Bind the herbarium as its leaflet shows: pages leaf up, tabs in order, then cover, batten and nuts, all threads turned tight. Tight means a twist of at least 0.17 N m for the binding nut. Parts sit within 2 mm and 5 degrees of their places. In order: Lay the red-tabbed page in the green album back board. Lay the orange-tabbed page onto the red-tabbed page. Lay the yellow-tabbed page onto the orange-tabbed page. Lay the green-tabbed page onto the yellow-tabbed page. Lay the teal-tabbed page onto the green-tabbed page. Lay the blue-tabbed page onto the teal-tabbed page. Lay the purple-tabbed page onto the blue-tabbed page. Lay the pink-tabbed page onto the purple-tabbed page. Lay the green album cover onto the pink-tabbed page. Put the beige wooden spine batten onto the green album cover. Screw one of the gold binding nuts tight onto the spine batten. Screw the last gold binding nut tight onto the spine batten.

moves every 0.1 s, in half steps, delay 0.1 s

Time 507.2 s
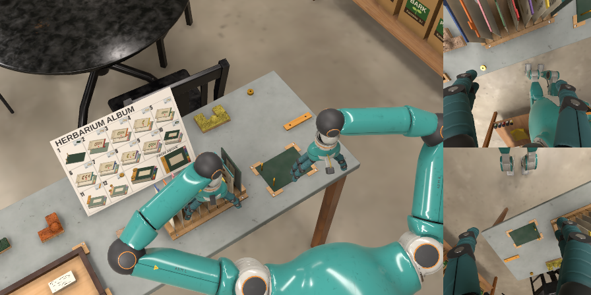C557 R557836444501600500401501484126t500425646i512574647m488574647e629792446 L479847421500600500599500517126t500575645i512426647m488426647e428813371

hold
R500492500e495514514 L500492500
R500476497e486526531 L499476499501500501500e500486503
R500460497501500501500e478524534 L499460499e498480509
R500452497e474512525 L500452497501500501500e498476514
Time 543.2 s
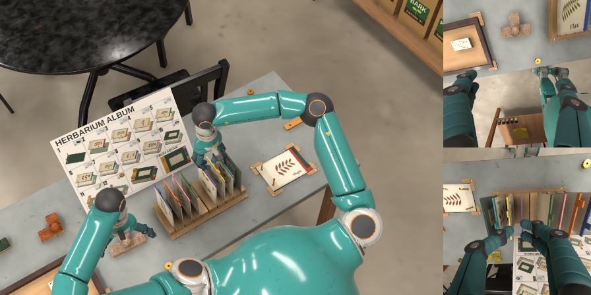C557 R478851465500600500415500447010t500486645i512513646m488513646e553787463 L419847396500600500595500532126t500575645i512426647m488426647e401795323

R591506553
R593516543
R594528531
R594540519
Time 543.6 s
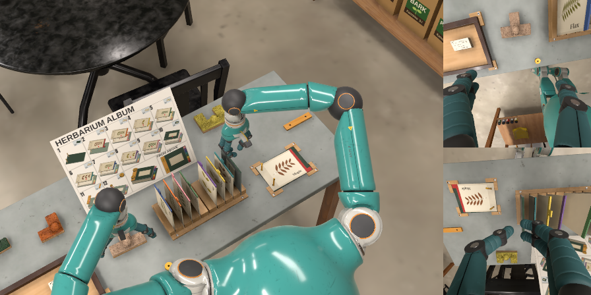C557 R499853477500600500415500447010t500486645i512513646m488513646e573789467 L419847396500600500595500532126t500575645i512426647m488426647e401795323

R592548508
R589556498
R586560493
R584560491e575520487
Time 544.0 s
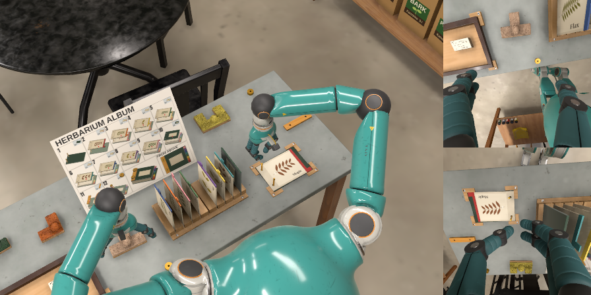C557 R520864479500600500415500447010t500486645i512513646m488513646e592793468 L419847396500600500595500532126t500575645i512426647m488426647e401795323

R586560491e576518481
R586560491500498500500
R584562491
R576558492
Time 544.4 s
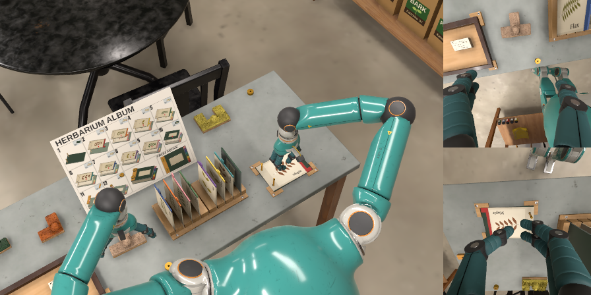C557 R539878477500600500415500447010t500486645i512513646m488513646e609798464 L419847396500600500595500532126t500575645i512426647m488426647e401795323

R562554493
R541548496
R525544498
R510542500
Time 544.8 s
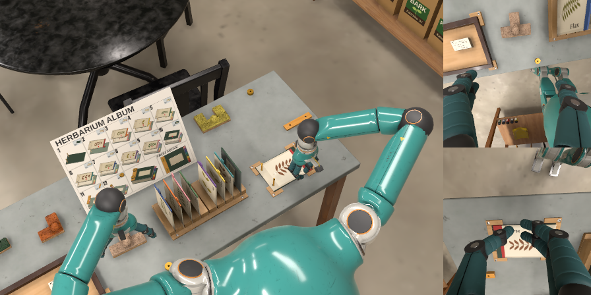C557 R553890475500600500416500446010t500486645i512513646m488513646e620804460 L419847396500600500595500532126t500575645i512426647m488426647e401795323

R504544499
R502542500e490512511
R500538502e490510511
R497526504e491506509
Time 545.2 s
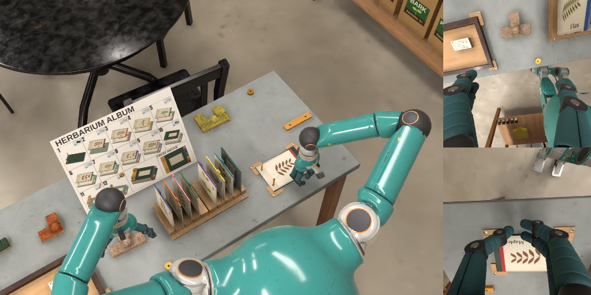C557 R554899475500600500416500446010t500486645i512513646m488513646e619808462 L419847396500600500595500532126t500575645i512426647m488426647e401795324

R497514506
R495504507
R495500505
R497498504
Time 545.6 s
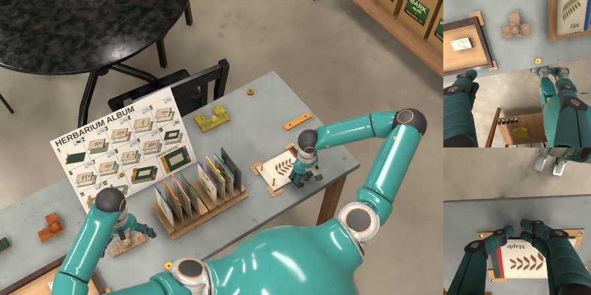C557 R554903476500600500416500446010t500486645i512513646m488513646e617809463 L419847396500600500595500532126t500575645i512426647m488426647e401795324

hold
hold
hold
R500500502
hold
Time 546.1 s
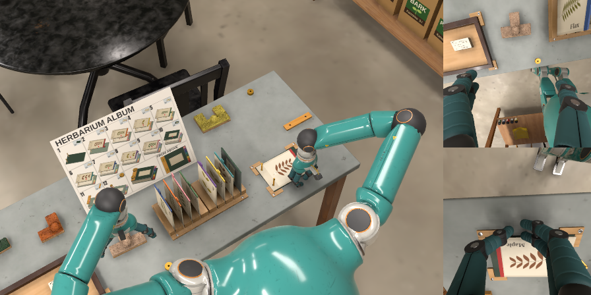C557 R553903477500600500416500446010t500486645i512513646m488513646e617809463 L419847396500600500595500532126t500575645i512426647m488426647e401795324

R498500502
hold
hold
R503490494m500501501
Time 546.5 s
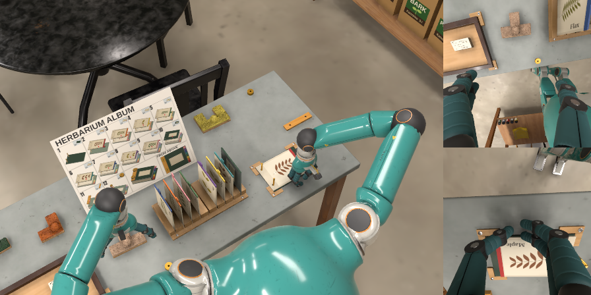C557 R553903477500600500416500446010t500486645i512513646m488513646e617809464 L419847396500600500595500532126t500575645i512426647m488426647e401795324

R505474491
R505454495
R496436497
R480422501500500502500
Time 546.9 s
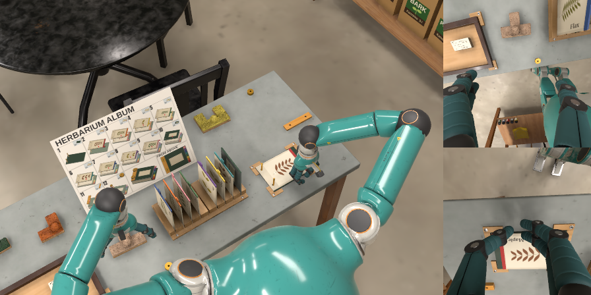C557 R554895476500600501416500446010t500486645i512513646m488514647e619807461 L419847396500600500595500532126t500575645i512426647m488426647e401795324

R461418504498500502500
R440426507498500502500e459470514
R422438508498500502500e440466523
R416444507497502504500
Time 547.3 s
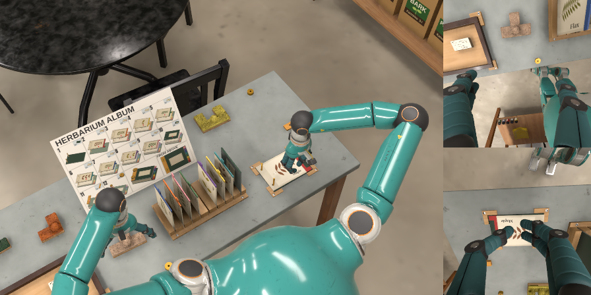C557 R543879477498600500416498446010t500486645i512513646m488514647e616801461 L419847396500600500595500532126t500575645i512426647m488426647e401795324

R416446507497502504500
R418446507497500504500
R416444507497500504500
R416446507497500504500
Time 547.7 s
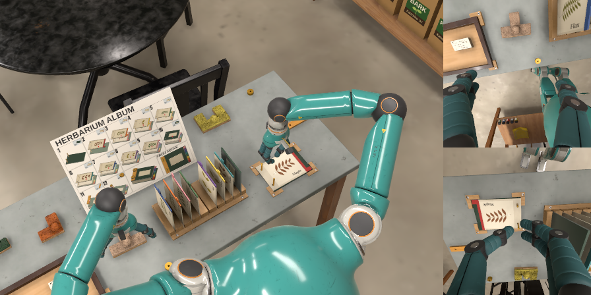C557 R525866478496600497415495447010t500486645i512513646m488514647e601795466 L419847396500600500595500532126t500575645i512426647m488426647e401795324

R416448505497500504500
R413454499
R411462488500500502500e417478497
R409474474
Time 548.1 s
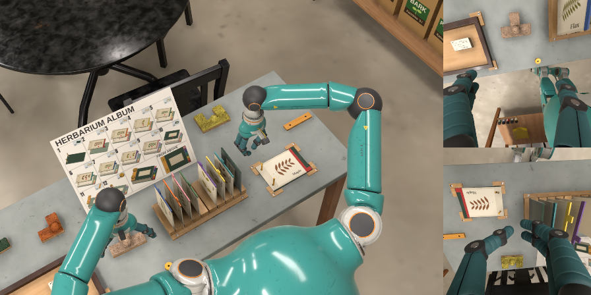C557 R505855479494600496415493447010t500486645i512513646m488514647e584792468 L419847396500600500595500532126t500575645i512426647m488426647e401795324

R411484462502500500500
R414494454502500498500
R415502448502500498500
R415504446502500498500
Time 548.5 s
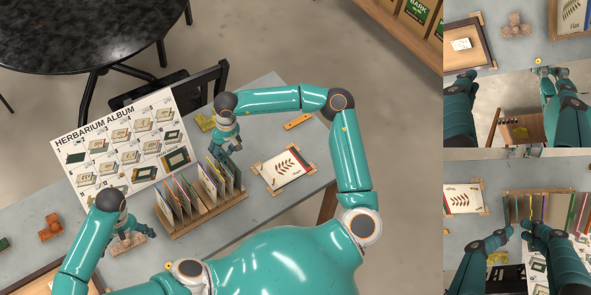C557 R485852470495600496415494447010t500486645i512513646m488514647e565789466 L419847396500600500595500532126t500575645i512426647m488426647e401795324

R415504446503500496500
R416504444
R416506444502500498500
R417506447504500499500
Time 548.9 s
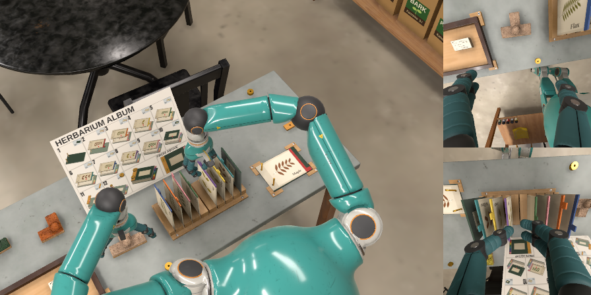C557 R466853458498600498415497447010t500486645i512513646m488514647e544789460 L419847396500600500595500532126t500575645i512426647m488426647e401795324

R419506447502500498500
R428508452502500498500
R441512462
R465518476
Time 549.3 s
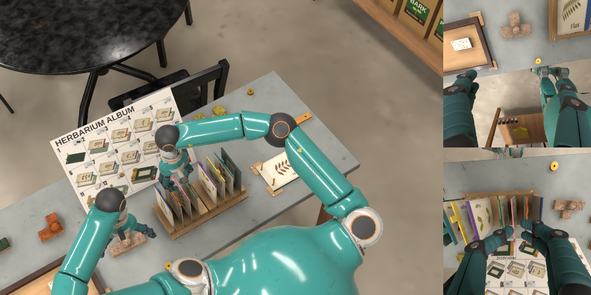C557 R450855447500600500415500447010t500486645i512513646m488514647e526792449 L419847396500600500595500532126t500575645i512426647m488426647e401795324

R485522492
R496514499500500500500
R500506500
hold
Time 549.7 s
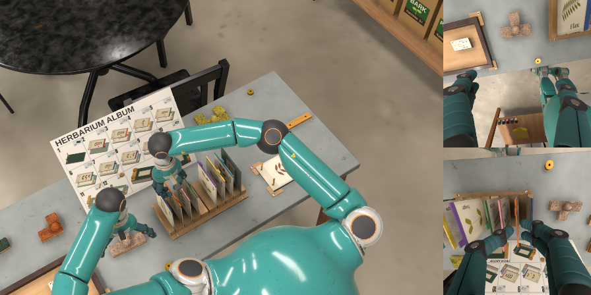C557 R446858445500600500415500447010t500486645i512513646m488514647e521795446 L419847396500600500595500532126t500575645i512426647m488426647e401795324

hold
hold
R502512502
R502526502
R500534500500498500500
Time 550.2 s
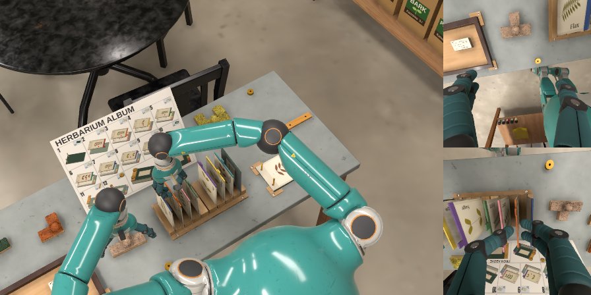C557 R446859445500600500415500447010t500486645i512513646m488514647e521796446 L419847396500600500595500532126t500575645i512426647m488426647e401795324

R500534500
R500528500
R500520500
R500512500
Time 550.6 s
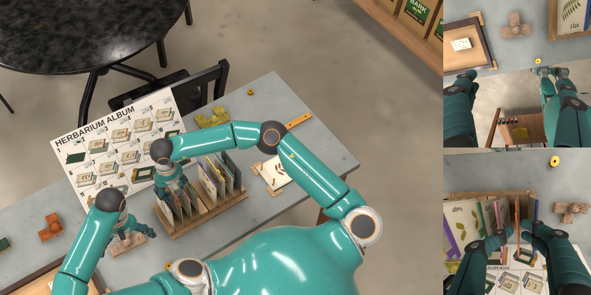C557 R446866445500600500416500446010t500486645i512513646m488514647e520799448 L419847396500600500595500532126t500575645i512426647m488426647e401795324

hold
hold
Rt500504500i500497500m500495499
Rt500505500i500496500m500494499
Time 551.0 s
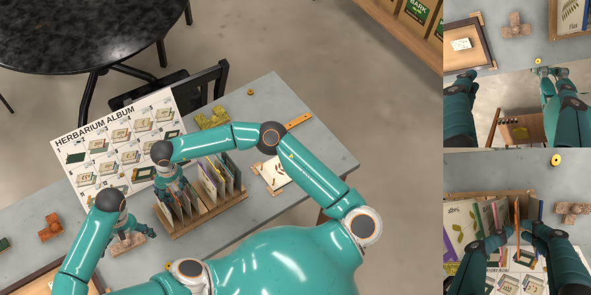C557 R446868445500600500416500446010t500486645i512513646m488514647e520800448 L419847396500600500595500532126t500575645i512426647m488426647e401795324

Rt500505500m500495500
Rt500505500i500496500m500496500
Rt500505500i500496500m500496500
Rt500499500i500496500m500500499
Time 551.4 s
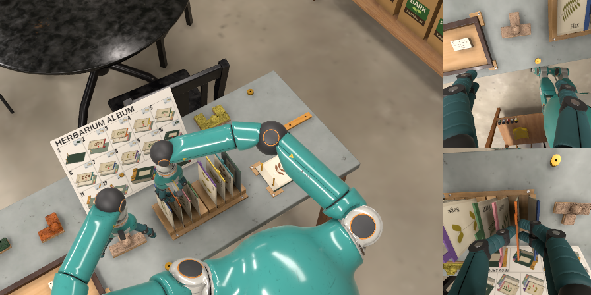C557 R446868445500600500416500446001t500491646i512509646m488509647e520800448 L419847396500600500595500532126t500575645i512426647m488426647e401795324

Rt500505497i500497498m500496498
Rt500513493i500492496m500490496
Rt500521489i500487493m500485493
Rt500521489i500486493m500485493
Rm500485493
Rt500519489i500485493
hold
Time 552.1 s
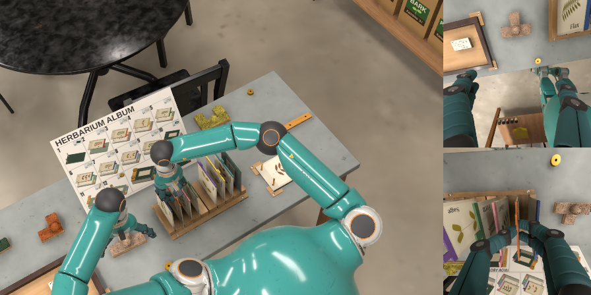C557 R446868445500600500416500446000t500493645i512508646m488507646e520800448 L419847396500600500595500532126t500575645i512426647m488426647e401795324

hold
R500482500
R500462500
R502444500
R502432500500502502500
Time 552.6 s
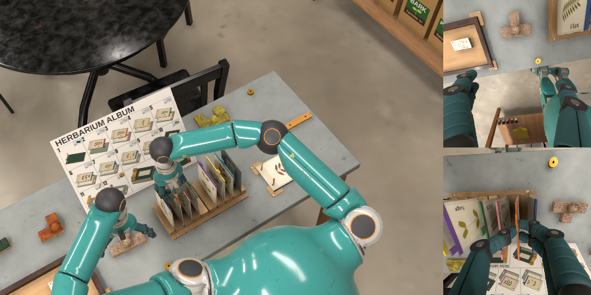C557 R447862445500600500416500446000t500493645i512508646m488507646e521798447 L419847396500600500595500532126t500575645i512426647m488426647e401795324

R504416503497502504500
R509406505495500507500
R520406513489500517500
R529414519484500524500
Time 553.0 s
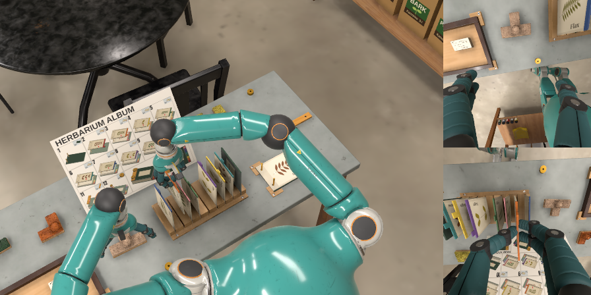C557 R448843446494600497416494447000t500493645i512508646m488507646e524790446 L419847396500600500595500532126t500575645i512426647m488426647e401795324

R537422524481500529500
R544434529479500529500
R559452536479500529500
R576472544482500527500
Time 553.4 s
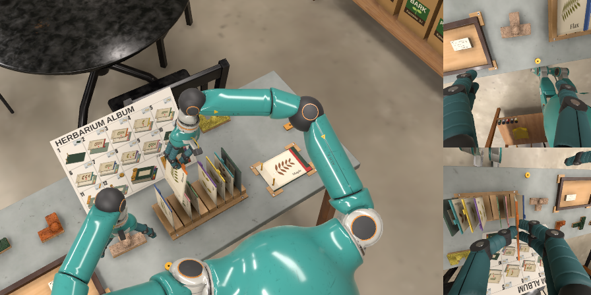C557 R457827451473595483420468450000t500493645i512508646m488507646e543785456 L419847396500600500595500532126t500575645i512426647m488426647e401795324

R587492550484500524500
R591506551487500520500
R589514550487500518500
R589516550485498518500
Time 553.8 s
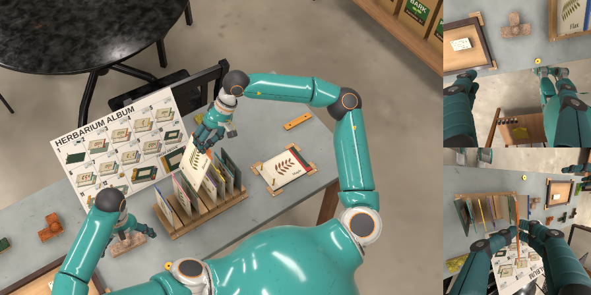C557 R476826462456586474427449455000t500493645i512508646m488507646e570790468 L419847396500600500595500532126t500575645i512426647m488426647e401795323

R591516551485498520500
R591516551487500520500
R591518551487500518500e597542491
R590520548487500518500e585536485
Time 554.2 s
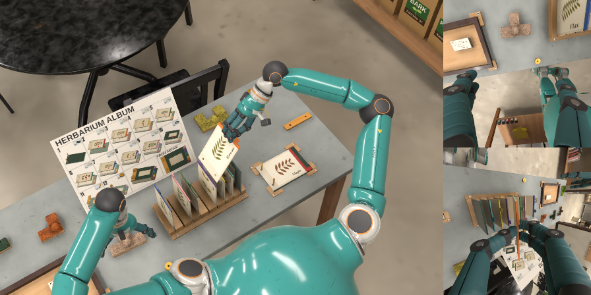C557 R496829473444575465436434460000t500493645i512508646m488507646e594801470 L419847396500600500595500532126t500575645i512426647m488426647e401795323

R588520548487500518500
R589522550487500520500
R590528548487500520500
R588534546486500522500
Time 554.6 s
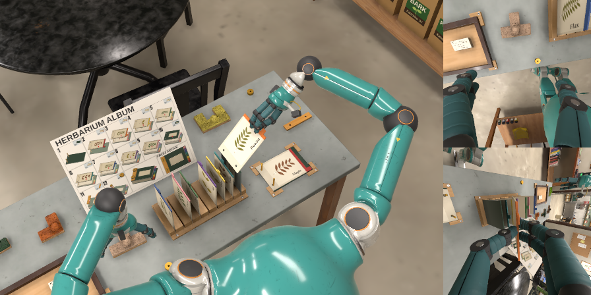C557 R516834484433562459447422467000t500493645i512508646m488508646e612810466 L419847396500600500595500532126t500575645i512426647m488426647e401795323

R583546541484498522500
R577558536484498522500t500518490m500484492
R568570529484500524500
R563580522486500524500
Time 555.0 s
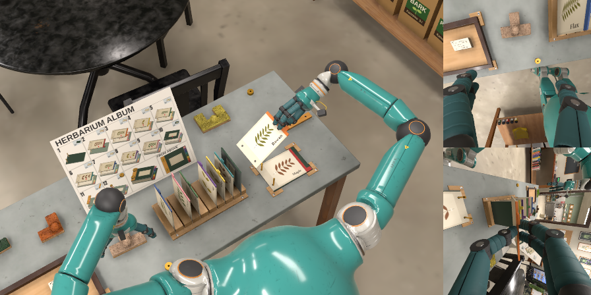C557 R534845492424545453461411476000t500493645i512508646m488507646e623820462 L419847396500600500595500532126t500575645i512426647m488426647e401795323

R556588517486500524500
R551592512484500524500
R547594509484500522500
R545592509486500522500
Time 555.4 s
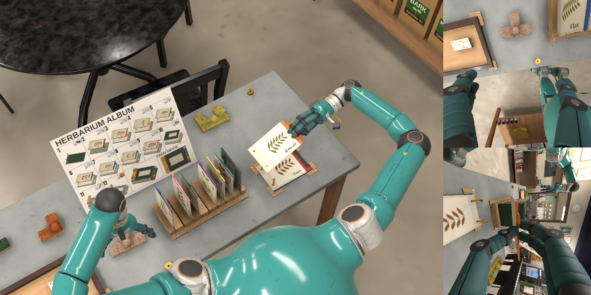C557 R546864496418525449479403487000t500493645i512508646m488507646e626832460 L419847396500600500595500532126t500575645i512426647m488426647e401795323

R533586507489500521500e476564508
R521578505489500517500e470558510
R510560502492500511500
R502542500495500505500
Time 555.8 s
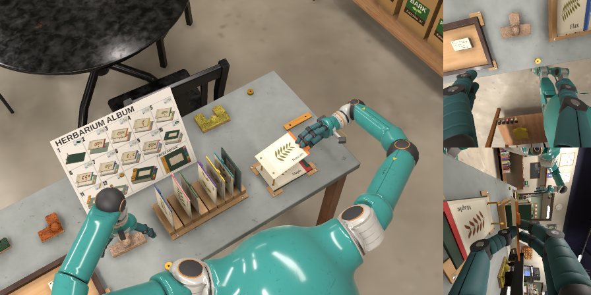C557 R553882497415509448492400496000t500493645i512508646m488507646e622846462 L419847396500600500595500532126t500575645i512426647m488426647e401795323

R500518500
hold
R500500500
hold
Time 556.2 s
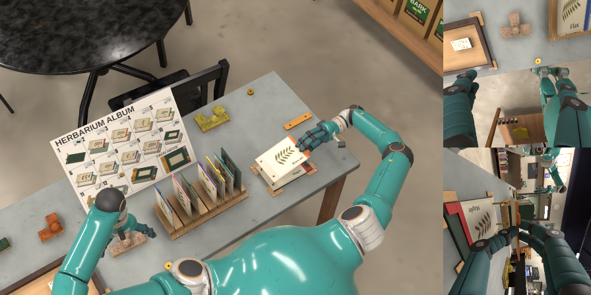C557 R553886497415507447494400497000t500493645i512508646m488507646e620851462 L419847396500600500595500532126t500575645i512426647m488426647e401795324

R500500500
R502506500502500502500
R504510501
R504512501502502502500
R504512501t500517491i500484492
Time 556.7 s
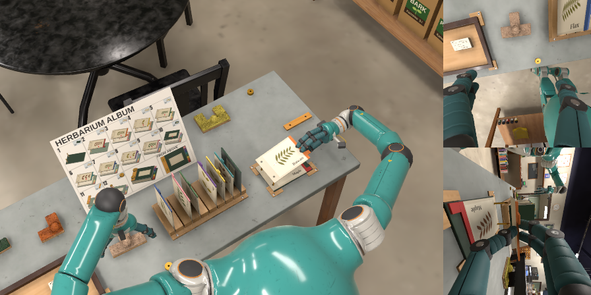C557 R554887497415506447495400496000t500493645i512508646m488507646e619852462 L419847396500600500595500532126t500575645i512426647m488426647e401795324

R502512500502502500500
R500510500
R500510500
R500510500
